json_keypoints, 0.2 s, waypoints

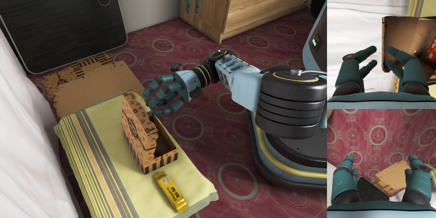R 480 -441 386, 0 0 -100, 0 100 0, 112, tips 19 -66 131, 19 66 131, -19 66 131, -19 -66 131. L 571 181 393, 81 55 -19, -16 -10 -98, 19, tips 18 17 131, 19 -18 131, -19 -18 131, -19 17 131. Camera 499 608 841, 7 -67 -74, -99 -10 0
{"right": {"points": [480.4, -440.9, 506.1, 480.1, -506.6, 386.1, 480.1, -374.9, 386.2], "thumb": [18.6, -65.8, 131.2], "index": [18.6, 65.7, 131.2], "middle": [-18.6, 65.7, 131.2], "ring": [-18.6, -65.7, 131.2]}, "left": {"points": [473.8, 114.3, 416.0, 568.2, 178.5, 374.0, 574.4, 182.7, 412.7], "thumb": [18.4, 17.5, 130.5], "index": [18.6, -18.2, 131.0], "middle": [-18.6, -17.9, 130.9], "ring": [-18.6, 17.5, 130.9]}}

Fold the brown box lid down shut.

{"right": {"points": [480.0, -440.1, 506.8, 479.8, -506.0, 386.8, 479.8, -374.3, 386.8]}, "left": {"points": [484.7, 118.8, 459.6, 569.8, 177.1, 395.1, 582.5, 185.5, 431.6], "index": [18.6, -18.1, 131.0], "middle": [-18.6, -18.7, 131.7], "ring": [-18.6, 17.7, 130.5]}}
